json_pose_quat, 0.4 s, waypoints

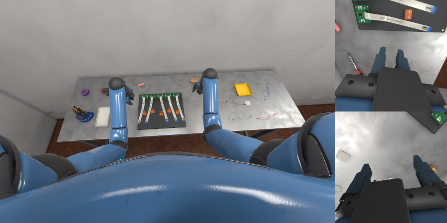R 570 -260 127, 10 -1 -100, 75 66 7, 94. L 533 213 150, 15 -4 -99, -97 19 -16, 25. Camera 92 -4 864, 44 -3 -90, -6 -100 0
{"right": {"position": [0.570, -0.260, 0.127], "rotation": [0.046, 0.411, 0.910, 0.017], "gripper": 0.094}, "left": {"position": [0.533, 0.213, 0.150], "rotation": [0.046, -0.633, 0.770, -0.063], "gripper": 0.025}}

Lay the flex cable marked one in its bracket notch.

{"left": {"position": [0.482, 0.165, 0.103], "rotation": [0.028, -0.891, 0.431, -0.135]}}
